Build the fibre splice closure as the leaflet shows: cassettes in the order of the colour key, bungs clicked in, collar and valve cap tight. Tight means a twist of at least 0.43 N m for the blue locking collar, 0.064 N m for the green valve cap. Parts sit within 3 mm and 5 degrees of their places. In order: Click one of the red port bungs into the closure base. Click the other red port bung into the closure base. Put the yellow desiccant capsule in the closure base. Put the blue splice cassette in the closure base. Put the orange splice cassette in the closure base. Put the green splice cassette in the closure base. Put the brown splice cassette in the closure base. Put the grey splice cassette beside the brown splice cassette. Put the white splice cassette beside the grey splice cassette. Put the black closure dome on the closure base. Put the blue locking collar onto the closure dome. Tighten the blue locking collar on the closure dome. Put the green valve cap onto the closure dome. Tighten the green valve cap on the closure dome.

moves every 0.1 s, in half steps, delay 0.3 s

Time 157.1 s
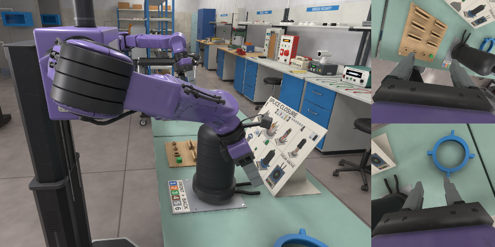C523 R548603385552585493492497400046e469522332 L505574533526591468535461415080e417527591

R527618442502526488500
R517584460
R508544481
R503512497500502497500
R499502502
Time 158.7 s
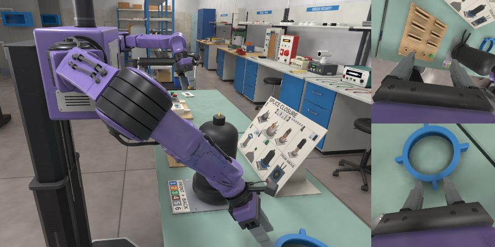C523 R555632371558580482470500404046e479532339 L505574533526591468535461415080e417527591

R501550498
R501564498
R501558498
R500550497
R498544499
R499530502
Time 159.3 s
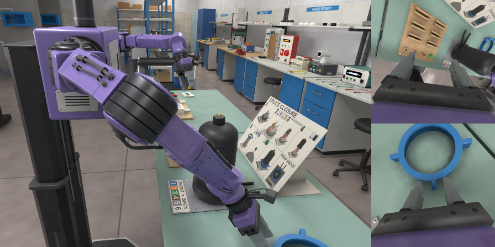C523 R556639371557580482470500404046e481535341 L505574533526591468535461415080e417527591

R499516502
hold
R499502502500502500460
R500500500500502500460
R500500500500500500462
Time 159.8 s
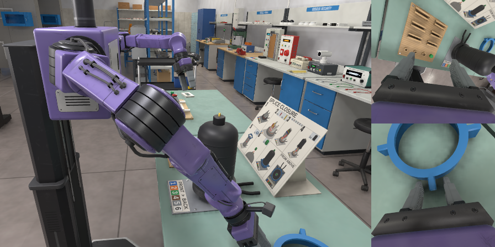C523 R556648371558580482470500404046e484539344 L505574533526591468535461415080e417527590

hold
hold
hold
R502456501500498500500
R502418501500492500500
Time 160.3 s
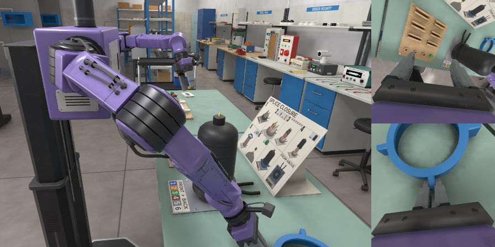C523 R556648371558580482470500405014e484539344 L505574533526591468535461415080e417527590

R506400505500480500500
R504416508500466500500
R507432511500456500500
R508440512500452497500
R510440513500452497500
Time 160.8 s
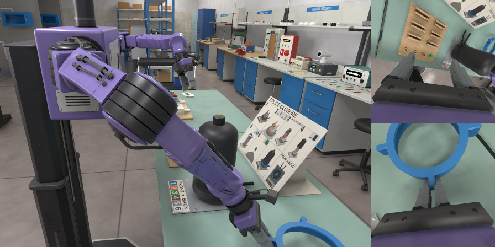C523 R556634372558580488480500402014e478532338 L505574533526591468535460415080e418527590

R507442514500454497500
R505440512500454497500
R505442512500454500500e476466488
R505440512500452500500
R505442512500452500500
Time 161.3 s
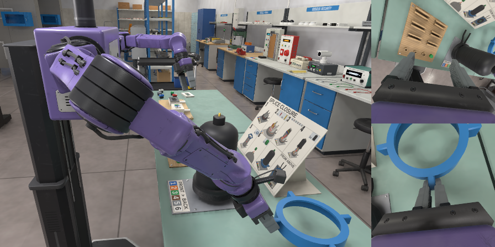C523 R557622374559580509516500401014e471525333 L505574533526591468535461415080e417527590

R507440511500454497500
R506442508500456497500
R506442508501456498500
R502442510501454498500
R501442511501452498500
